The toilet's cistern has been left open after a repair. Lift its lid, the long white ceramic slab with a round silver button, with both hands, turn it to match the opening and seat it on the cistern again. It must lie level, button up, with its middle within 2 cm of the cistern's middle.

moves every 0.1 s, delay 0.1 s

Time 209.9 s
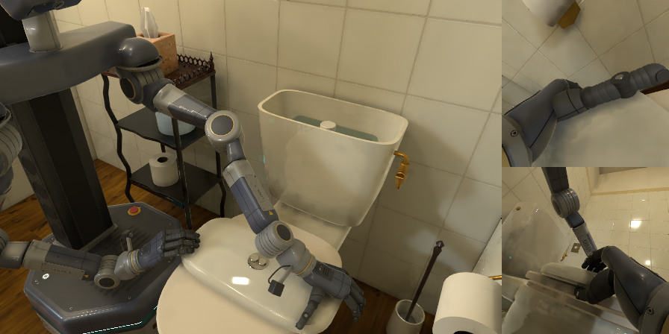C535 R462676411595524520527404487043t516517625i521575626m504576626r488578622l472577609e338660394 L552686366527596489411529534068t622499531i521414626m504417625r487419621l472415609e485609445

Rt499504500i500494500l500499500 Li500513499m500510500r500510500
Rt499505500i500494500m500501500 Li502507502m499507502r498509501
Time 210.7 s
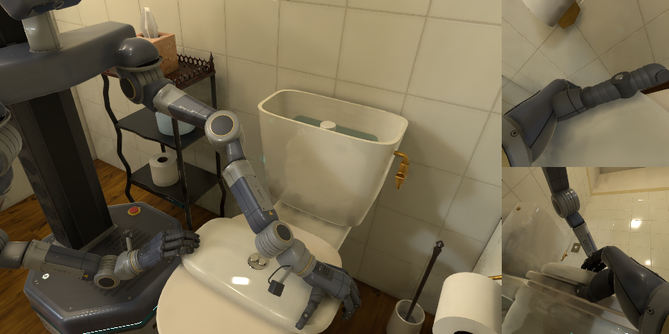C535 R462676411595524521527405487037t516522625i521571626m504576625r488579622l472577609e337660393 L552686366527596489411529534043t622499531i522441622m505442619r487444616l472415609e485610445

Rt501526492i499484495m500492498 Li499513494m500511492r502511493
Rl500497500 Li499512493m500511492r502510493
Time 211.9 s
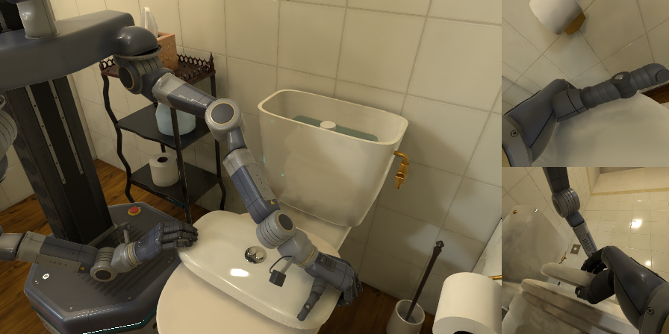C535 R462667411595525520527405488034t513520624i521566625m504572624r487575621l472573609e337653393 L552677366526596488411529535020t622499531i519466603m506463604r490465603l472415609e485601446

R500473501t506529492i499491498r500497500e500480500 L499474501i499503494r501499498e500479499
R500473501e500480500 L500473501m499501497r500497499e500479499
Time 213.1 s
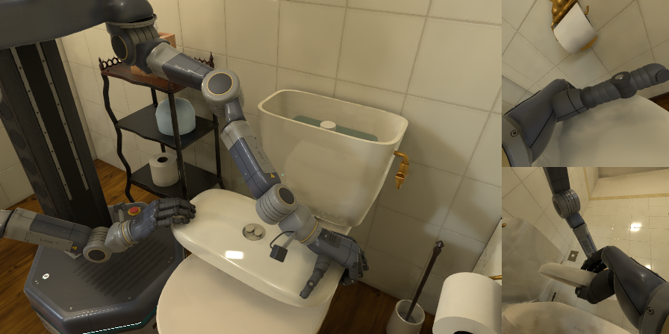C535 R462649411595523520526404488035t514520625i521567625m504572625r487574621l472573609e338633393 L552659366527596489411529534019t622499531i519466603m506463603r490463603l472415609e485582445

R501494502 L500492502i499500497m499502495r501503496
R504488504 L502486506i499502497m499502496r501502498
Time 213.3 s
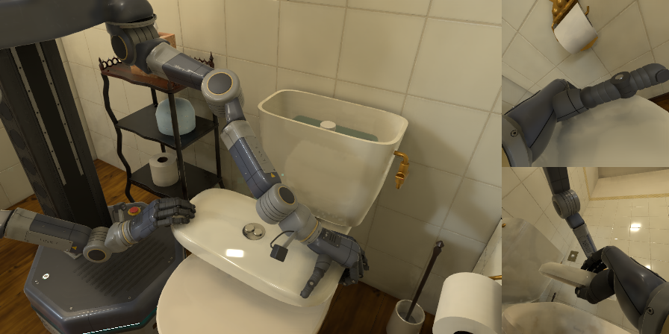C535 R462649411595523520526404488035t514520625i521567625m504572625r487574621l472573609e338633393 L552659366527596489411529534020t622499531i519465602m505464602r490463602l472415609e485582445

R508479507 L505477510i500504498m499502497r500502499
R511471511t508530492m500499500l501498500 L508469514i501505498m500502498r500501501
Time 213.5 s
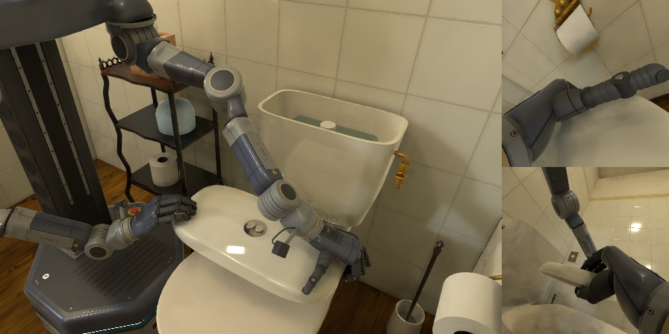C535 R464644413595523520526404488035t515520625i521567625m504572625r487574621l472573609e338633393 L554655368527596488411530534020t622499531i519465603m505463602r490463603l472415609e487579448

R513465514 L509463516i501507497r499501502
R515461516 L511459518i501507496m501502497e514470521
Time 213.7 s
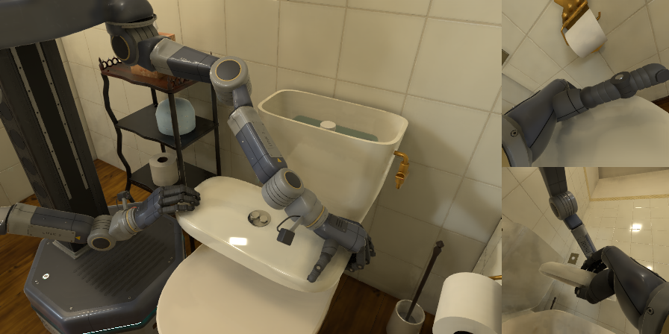C535 R466639415595523520526404488035t515520625i521567625m504572625r487574621l472572609e338633394 L556650370527596488411530534020t622499531i520466604m505463603r490463604l472415609e489576450

R515459518 L511457518i501507494m502503496
R515458518 L512456519i500506492m502503495r500500499
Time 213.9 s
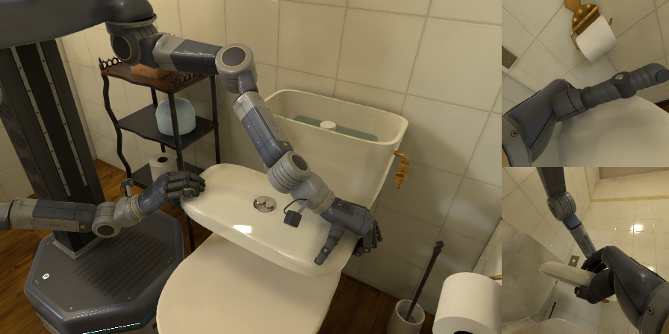C535 R469631419595523520526404488035t516520625i521567625m504572625r487573621l473572609e340633394 L560642374527595488411530534019t622499531i520468605m505463604r490463605l472415609e492570455

R515459517 L511457519i499504494m502503494r500499497
R514458517 L511457519i498502496m501503494r500498498
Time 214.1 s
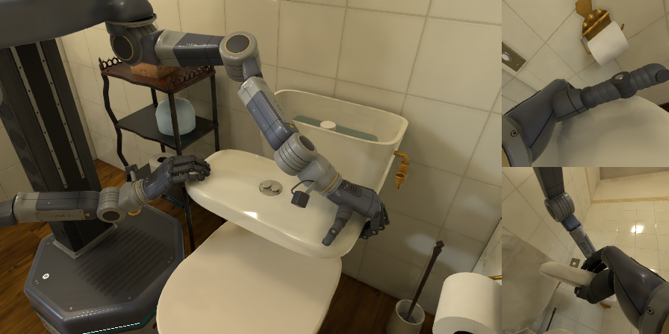C535 R474621424595523520526404488035t516519625i521567625m504572625r487573621l473572609e344635396 L564631379527595488411530534019t622499531i520468604m506463603r490463604l472415609e496562462

R514459517 L511457518i499500497m499503493r500498498e504477518
R514460517 L511457518i499499498e502476516
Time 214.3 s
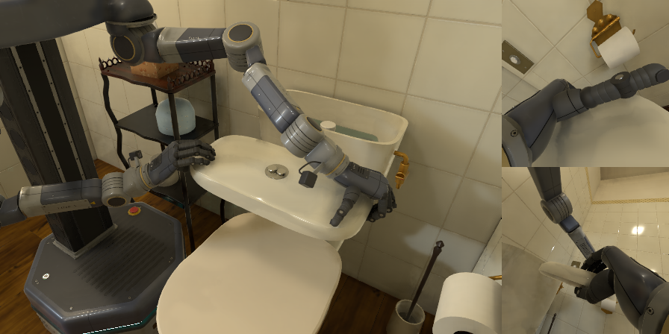C535 R476614426595523520526404488035t516520625i521567625m504572625r487573621l473571609e346636397 L566625382527596488411529534019t622499531i519467604m506463603r490462604l472415609e496560465

R514462518t508530492l499499500 L511460519i500499498m499504494r501501499
R515466520 L512465521i500500497m498505494r501503500
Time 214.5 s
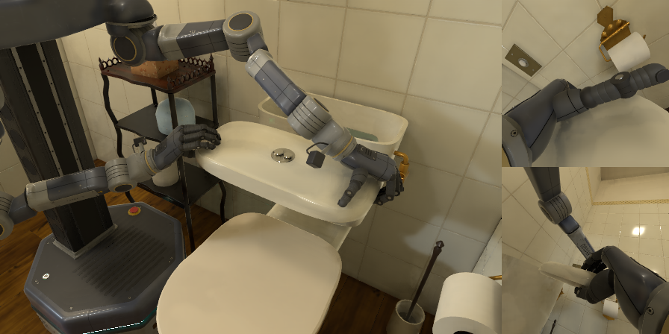C535 R480604431595523520526404488035t516520625i521567625m504572625r487573621l473571609e354638398 L570615387527596488411529534020t622499531i519465603m505462603r490461603l472415609e497553471

R517474523 L514471525i501502496m499506494r501504500
R518484527 L516479528i501503495m499507494r501505500
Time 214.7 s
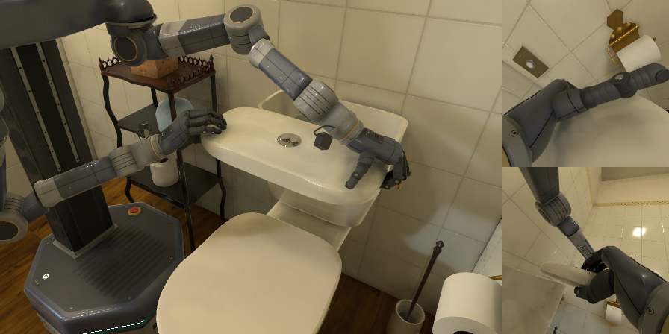C535 R483599435595523520526404488035t516520625i521567625m504572625r487573621l472571609e358639398 L573611391527596489411529534020t622499531i519465603m505463603r490462604l472415609e497552473

R520492530 L518486531i501505495m501507495e502497518
R521496532 L519491533i501507495m502507495r500502500e501499519
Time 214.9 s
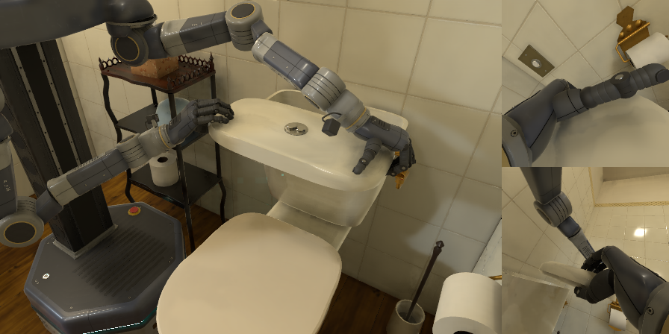C535 R487597442595523520526404488035t516520625i521567625m504572625r487573621l472571609e368639395 L577608397527596489411529534019t622499531i520465603m504464603r491465604l472415609e498551477

R521498533 L519493534i500507496m502505495r499498500e502504519
R522499533 L518495535i499507495m502502495r499495500e502505518
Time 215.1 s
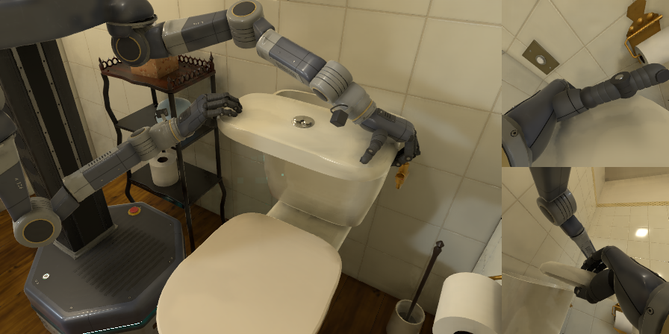C535 R492596449595523520526404488035t516520625i521567625m504572625r487573621l472571609e378638394 L582608404527596489411529534018t622499531i520467603m506466603r491466604l472415609e498551481

R522498532 L518495534i498505495m501499496r499494501
R520498530 L517495532i498504494m500497498r499494500
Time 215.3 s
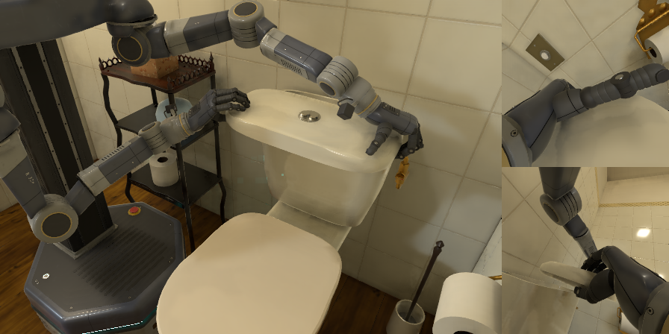C535 R497597457595523520526404488035t516520625i521567625m504572625r487573621l472571609e387636395 L587608412527596489411529534018t622499531i520468603m506465603r490463604l472415609e499552486

R518498527 L515495529i498502495m499497498r500497500
R516499523 L513496525i499501496m499498498r500501499
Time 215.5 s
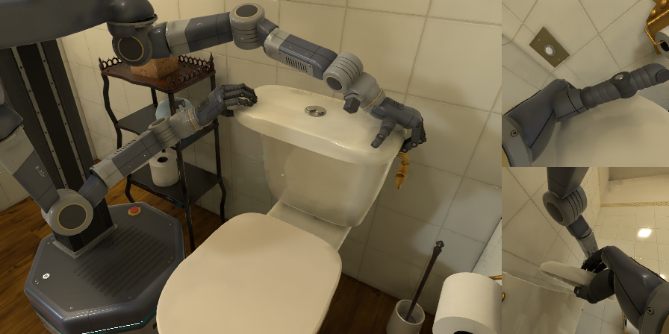C535 R501597463595523520526404488035t516520625i521567625m504572625r487573621l472571609e395634397 L591608419527596489411529534019t622499531i519468603m506463603r490459604l472414609e499554489

R513499519 L510497520i500500497m499500497r500504500
R509501513 L506498514i501501496m499503497r501505500
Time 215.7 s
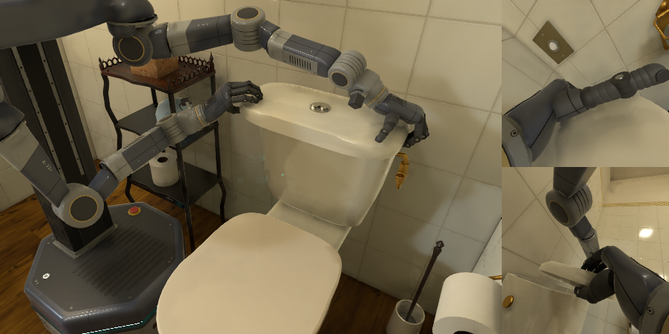C535 R506597469595523520526404488035t516520625i521567625m504572625r487573621l472571609e403630401 L595609425527596489411529534021t622499531i519466604m505461603r490461604l472414609e499557492

R505503508 L503499510m499506496r500507499
R502504504 L500502505i501504494m500507496r500507498e501503498
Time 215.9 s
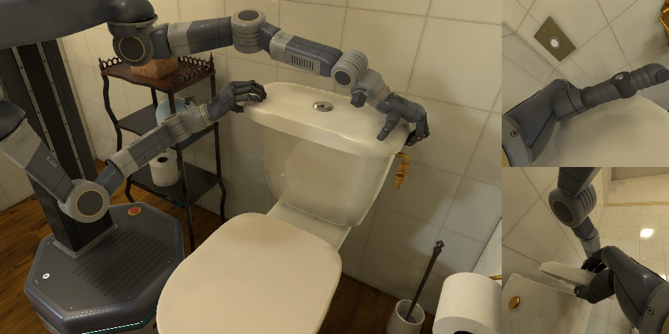C535 R507598471595523520526404488035t516520625i521567625m504572625r487573621l472571609e404629402 L596609427527596489411529534021t622499531i520465604m505461604r490463605l472414609e499558492

R501506502 L499503502i501505494m501507497r499504498
R500506500 L497502500i501507493m502507496r499500497
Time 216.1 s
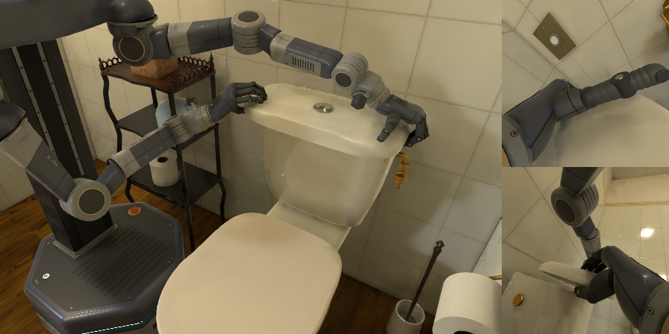C535 R507600472595523520526404488035t516520625i521567625m504572625r487573621l472571609e405629403 L597611428527596489411529534020t622499531i520466603m505464603r490467604l472415609e499559493

R500508500 L497502500i500507494m502505496r500494501
R501509500 L497504500i499506494m502501496r500493501
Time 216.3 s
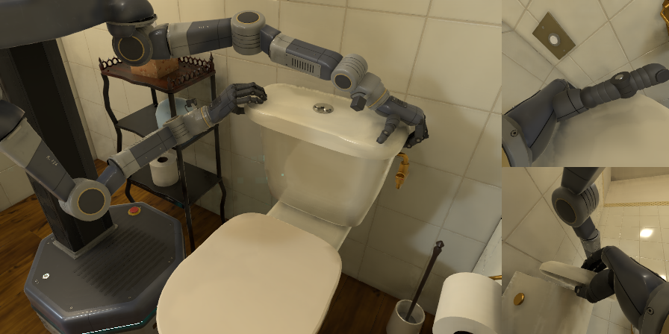C535 R507600472595522520525404488034t516522625i521569625m504574625r487575621l472573609e405629403 L597612428527596489411530534017t622499531i520467602m506467602r489467603l472415609e499559492

R501509500 L497503500i498504497m501497499r500493502
Ri499485497m500495499 Li498501500m499493501r500499500
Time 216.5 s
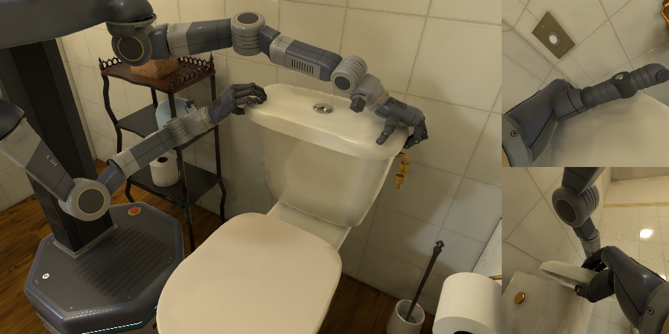C535 R507601472596522520524404488034t516524624i521570625m504575625r487576622l472574609e405629403 L597613428527596489411530534015t622499531i520471599m507467600r490461604l472415609e499560492

Li499497504m498493503
Li500493506m498497503r500503500
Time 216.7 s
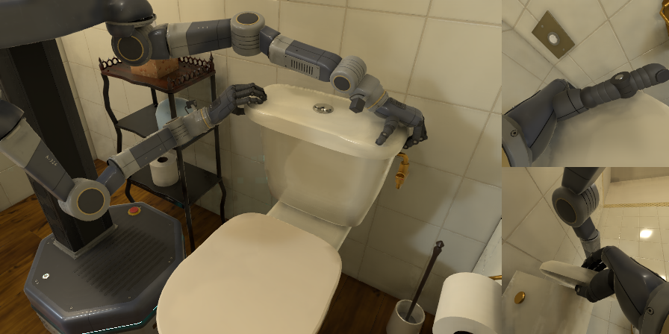C535 R507601472596522520524404488034t516524624i522571626m504575625r487576622l472574609e405629403 L597613428527596488411530534017t622499531i519471600m506464601r490461604l472415609e499560492

Li501492506m499501502
Li501497502m500502501
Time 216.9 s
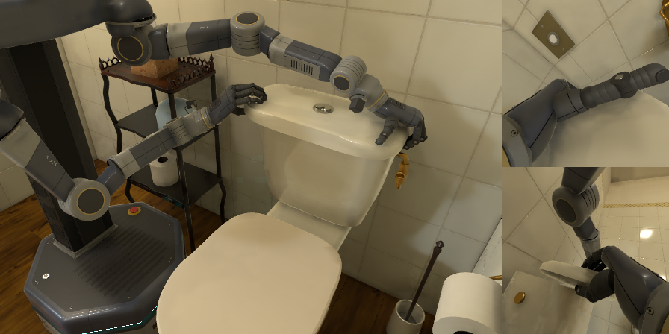C535 R507601472596522520524404488034t516524624i522571626m504575625r487576622l472574609e405629403 L597613428527596489411529534020t622499531i519466604m505461603r490462604l472415609e499560492

Li501501498
L499500499i500503497
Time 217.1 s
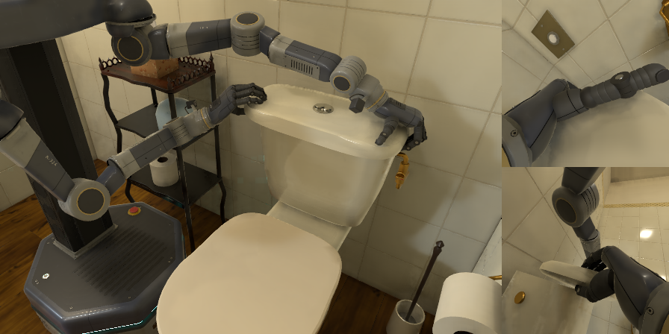C535 R507601472596522520524404488034t516524624i522571626m504575625r487576622l472574609e405629403 L597613428527596489411529534020t622499531i519464605m505463603r490463604l472415609e499560492

hold
L499500499
hold
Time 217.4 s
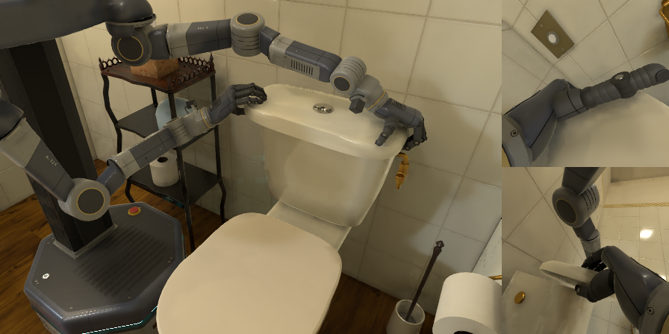C535 R507601472596522520524404488034t516524624i522571626m504575625r487576622l472574609e405629403 L597613427527596489411529534019t622499531i519466603m505463603r490463604l472415609e499560492

hold
R498504500
R494501500
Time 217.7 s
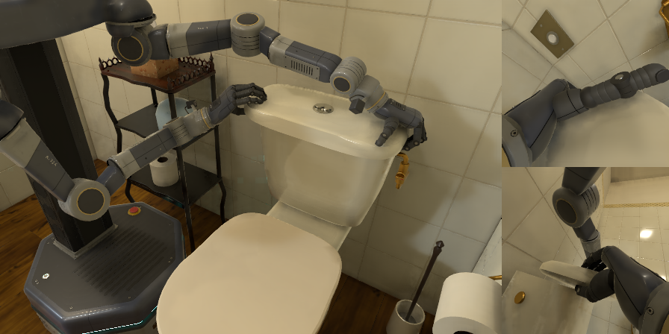C535 R507601472596522520524404488034t516524624i522571626m504575625r487576622l472574609e405629403 L596613427527596489411529534019t622499531i519466603m505463603r490463604l472415609e499560492

R493500501
R493498501t509529491i499489497m500498500
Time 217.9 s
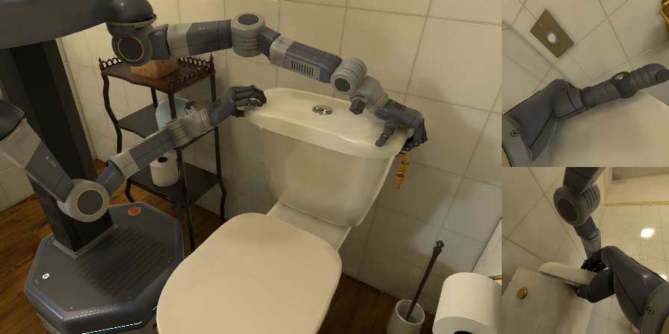C535 R506602472595523520526404489035t515521625i521568626m504573625r487575621l472573609e404630403 L597614427527596489411529534019t622499531i519466603m505463603r490463604l472415609e499560492

R494500502
R495502502
